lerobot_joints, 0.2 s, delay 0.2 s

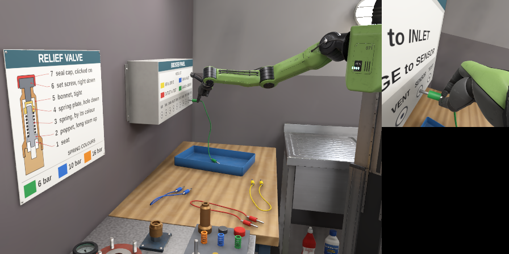R joints 20 61 62 -91 113, 362 -775 348, 11 -44 -89, -69 -68 25, 0, tips 15 38 124, 16 57 126, 7 44 65, -10 42 57. Torso joints 933. Base. Camera 1289 779 599, -48 -85 -22, -87 49 1
{"j1.pos": 19.8, "j2.pos": 61.3, "j3.pos": 61.6, "j4.pos": -91.3, "j5.pos": 112.7, "grip.pos": 0, "thumb_x.pos": 15.3, "thumb_y.pos": 38.2, "thumb_z.pos": 124.3, "index_x.pos": 15.9, "index_y.pos": 57.0, "index_z.pos": 125.8, "middle_x.pos": 6.5, "middle_y.pos": 44.2, "middle_z.pos": 64.9, "ring_x.pos": -9.9, "ring_y.pos": 42.1, "ring_z.pos": 57.5, "t1.pos": 932.9, "forward.pos": 0.0, "left.pos": 0.0, "turn_left.pos": 0.0}

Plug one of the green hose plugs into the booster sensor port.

{"j1.pos": 21.1, "j2.pos": 61.1, "j3.pos": 60.9, "j4.pos": -92.9, "j5.pos": 111.6, "grip.pos": 0, "thumb_x.pos": 16.4, "thumb_y.pos": 44.8, "thumb_z.pos": 122.2, "index_x.pos": 16.9, "index_y.pos": 50.5, "index_z.pos": 123.7, "middle_x.pos": 6.5, "middle_y.pos": 44.2, "middle_z.pos": 65.1, "ring_x.pos": -10.0, "ring_y.pos": 42.1, "ring_z.pos": 57.6, "t1.pos": 933.0, "forward.pos": 0.0, "left.pos": 0.0, "turn_left.pos": 0.0}
